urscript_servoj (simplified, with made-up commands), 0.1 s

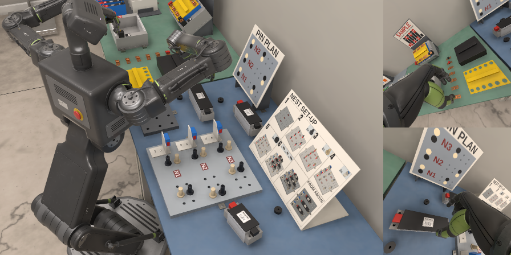R joints 110 23 -113 103 -104 96 -52, 498 -139 153, -1 -2 -100, 61 -79 1, 45, tips 15 4 126, 15 85 125, 6 43 74, -10 40 66, -22 39 59. L joints 85 85 -70 111 92 -67 7, 444 375 220, 0 -1 -100, -94 35 0, 34, tips 15 -23 124, 24 -72 125, 6 -71 125, -10 -40 66, -21 -39 59. Torso joints 446. Base. Camera -601 -982 1174, 56 46 -69, 63 -77 0
right: servoj([1.9200, 0.4043, -1.9680, 1.7930, -1.8138, 1.6814, -0.9029])
right: rq_move(135)
right: set_thumb([0.015, 0.004, 0.126])
right: set_index([0.015, 0.085, 0.125])
right: set_middle([0.006, 0.043, 0.074])
right: set_ring([-0.010, 0.040, 0.066])
right: set_little([-0.022, 0.039, 0.059])
left: servoj([1.4905, 1.4833, -1.2200, 1.9341, 1.6003, -1.1768, 0.1139])
left: rq_move(165)
left: set_thumb([0.015, -0.023, 0.124])
left: set_index([0.024, -0.072, 0.125])
left: set_middle([0.006, -0.071, 0.125])
left: set_ring([-0.010, -0.040, 0.066])
left: set_little([-0.021, -0.039, 0.059])
set_torso([0.446])
set_base([0.000, 0.000, 0.0000])

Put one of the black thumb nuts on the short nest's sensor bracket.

right: servoj([1.8922, 0.3993, -1.9859, 1.7319, -1.8382, 1.6520, -0.9492])
right: rq_move(155)
right: set_thumb([0.015, 0.009, 0.124])
right: set_index([0.015, 0.078, 0.126])
right: set_middle([0.006, 0.043, 0.075])
right: set_ring([-0.010, 0.041, 0.066])
right: set_little([-0.021, 0.039, 0.059])
left: rq_move(164)
left: set_index([0.024, -0.071, 0.125])
left: set_middle([0.006, -0.072, 0.125])
left: set_ring([-0.010, -0.040, 0.065])
